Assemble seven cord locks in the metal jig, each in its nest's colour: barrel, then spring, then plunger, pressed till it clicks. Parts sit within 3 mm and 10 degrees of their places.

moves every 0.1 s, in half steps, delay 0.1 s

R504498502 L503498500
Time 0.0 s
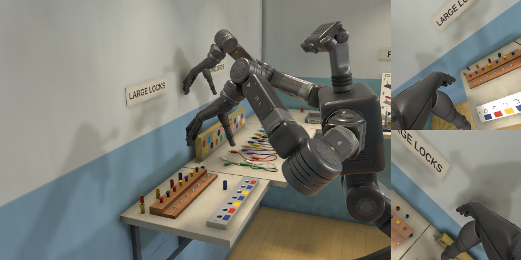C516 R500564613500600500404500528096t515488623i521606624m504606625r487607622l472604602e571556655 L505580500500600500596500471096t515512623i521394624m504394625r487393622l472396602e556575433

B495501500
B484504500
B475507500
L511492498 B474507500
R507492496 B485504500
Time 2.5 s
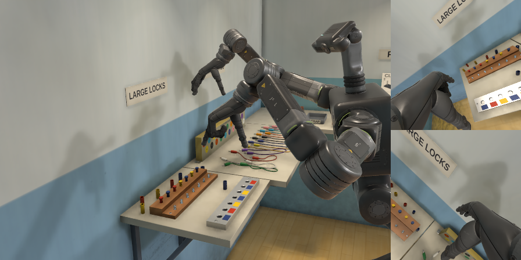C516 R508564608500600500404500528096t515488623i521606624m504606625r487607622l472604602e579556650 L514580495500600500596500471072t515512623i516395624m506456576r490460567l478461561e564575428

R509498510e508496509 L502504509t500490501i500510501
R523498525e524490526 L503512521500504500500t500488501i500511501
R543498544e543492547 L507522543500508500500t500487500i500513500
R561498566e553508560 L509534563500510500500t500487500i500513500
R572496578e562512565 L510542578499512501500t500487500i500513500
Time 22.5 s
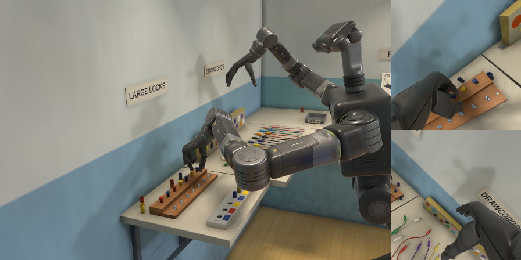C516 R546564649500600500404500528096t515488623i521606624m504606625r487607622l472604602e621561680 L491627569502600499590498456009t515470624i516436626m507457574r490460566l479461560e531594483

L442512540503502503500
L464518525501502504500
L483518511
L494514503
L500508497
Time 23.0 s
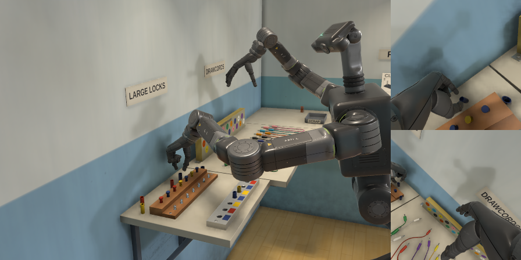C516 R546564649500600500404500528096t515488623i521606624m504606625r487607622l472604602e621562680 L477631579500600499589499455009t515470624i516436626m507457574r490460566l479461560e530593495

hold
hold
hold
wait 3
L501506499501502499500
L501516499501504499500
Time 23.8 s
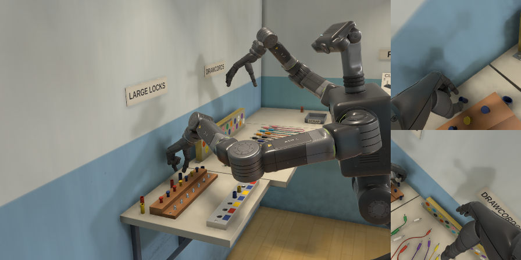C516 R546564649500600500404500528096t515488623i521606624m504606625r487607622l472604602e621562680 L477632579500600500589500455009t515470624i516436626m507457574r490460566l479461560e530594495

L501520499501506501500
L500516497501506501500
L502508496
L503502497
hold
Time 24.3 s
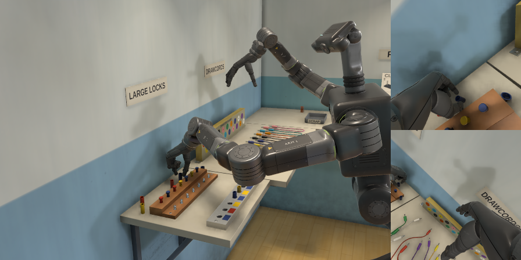C516 R546564649500600500404500528096t515488623i521606624m504606625r487607622l472604602e621562680 L477636579500600501587500451009t515470624i516436626m507457574r490460566l479461560e530597494

L501498499
hold
L500498497t500496500i500506500
L500500497
Lt500496500i500506500
Lt500496500i501506500
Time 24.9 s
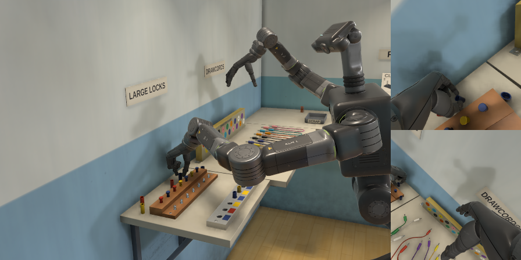C516 R546564649500600500404500528096t515488623i521606624m504606625r487607622l472604602e621562680 L477637579500600501587500451004t515468624i516440626m507457574r490460566l479461560e530597494

Lt500499500i500503499
Lt500495498i501507497m500500499r500500499l500499499
L501494499t501490497i502510496m500500497r500500497l501500497
L501484499t502488496i502510496l501499497
L503470494m500500497r500500497
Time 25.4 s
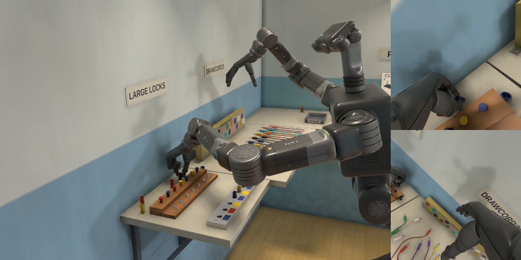C516 R546564649500600500404500528096t515488623i521606624m504606625r487607622l472604602e621562680 L477637579500600500587500451002t515467624i516444625m507457573r490460565l479461559e530597494

L506454489i501510497m500500497r500500497l501499497
L511446471m500500497
L522446444500498500500m500500497r500500497l500500498
L534458419t501490497i502511496m500500497r500500497l500500498e506484421
L541472403500496500500e515490404
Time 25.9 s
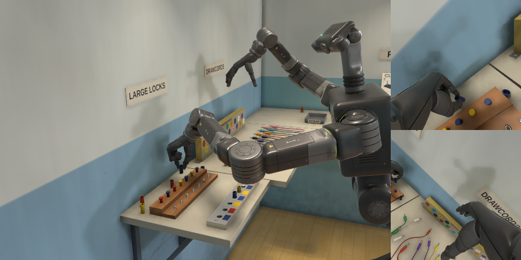C516 R546564650500600500404500528096t515488623i521606624m504606625r487607622l472604602e621562680 L479626573500600501587501452001t515466624i516443626m507456568r490460560l479460554e530593488

L544484394m500500497r500499498l500499498e524494396
L545494393500496500500
L544500391
L544500394499496499500m500499498r500499499l500499499
L544500394
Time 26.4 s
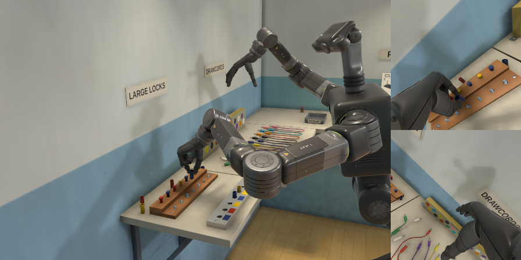C516 R546564649500600500404500528096t515488623i521606624m504606625r487607622l472604602e621562680 L490623547498600501589502454001t515466624i516443625m507456565r490459558l479459552e537592462

L545500393500496500500
L546500390r499499499
L545500393501496499500
L545506396
L544516397499496499500
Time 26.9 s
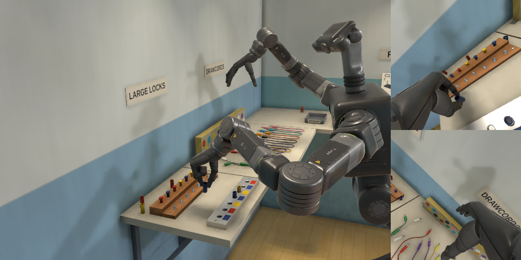C516 R546564649500600500404500528096t515488623i521606624m504606625r487607622l472604602e621562680 L501623520498600501590502457002t515466624i516443625m507455563r490458556l478458551e554589437

L536524409
L530530432500498500500
L519528458
R501498501 L509522481
L503512494
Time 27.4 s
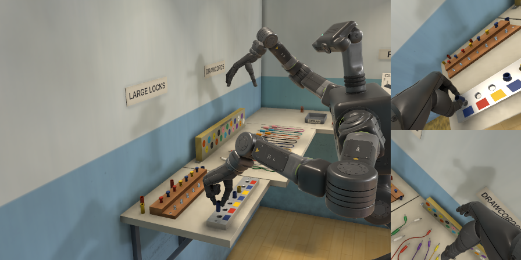C516 R546564649500600500404500528096t515488623i521606624m504606625r487607622l472604602e621562680 L509629500498600501591502459002t515466624i516443625m507455563r490458556l478458551e574583422

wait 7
L501498501
hold
hold
hold
L501500501499500499500
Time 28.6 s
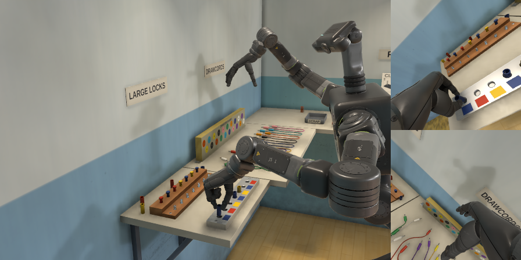C516 R546564649500600500404500528096t515488623i521606624m504606625r487607622l472604602e621562680 L509631500498600501591502459002t515466624i516443625m507455563r490458556l478458551e574583422

L501502501496500496500
L500506500495500494500
L500508500
L501508499
L503508500
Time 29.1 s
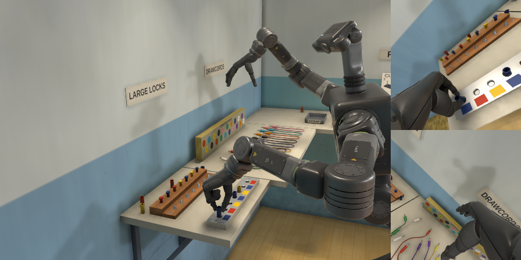C516 R546564649500600500404500528096t515488623i521606624m504606625r487607622l472604602e621562680 L509633500502600498591498459002t515466624i516443625m507455563r490458556l478458551e572584423

L503508500
L501508501
L500506500
L501506499
L503506500
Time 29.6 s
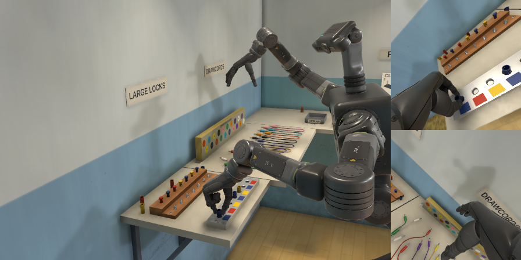C516 R546564649500600500404500528096t515488623i521606624m504606625r487607622l472604602e621562680 L509635500502600498591498459002t515466624i516443625m507455563r490458556l478458551e572585423

L503502500t502489497r500499499
hold
hold
Lt501494499i501505499
L501498499t499500500i500499500r500501500
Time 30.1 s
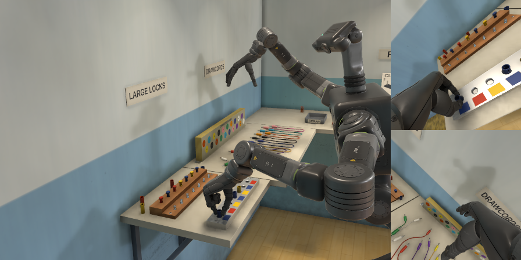C516 R546564649500600500404500528096t515488623i521606624m504606625r487607622l472604602e621562680 L509636500501600498591498459002t516466624i516444625m507455563r490457556l478458551e572585423

Lt500501500
Lt500501500i500499500
Lt500502500i500498500
L501496501t500503500i499497500
L501490501t500507500i499490500m500502503r500501502l501502502
L501480501t500505500i499492500m500503505r500501506l501503503
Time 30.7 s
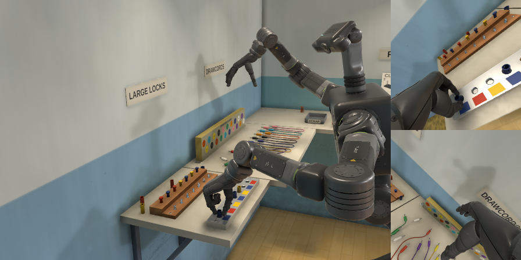C516 R546564649500600500404500528096t515488623i521606624m504606625r487607622l472604602e621562680 L509635500502600498591498459007t515470624i516440625m507455563r490458556l478458551e572585423

L500468500500498500500m500501507r500501505l500502506
L497460503m500500504
L481464509506492500500m500500503r500499504l500500503
L462474518508486500500m499500502l501500502
L438486527514476501500m499500502l501500502e454514529
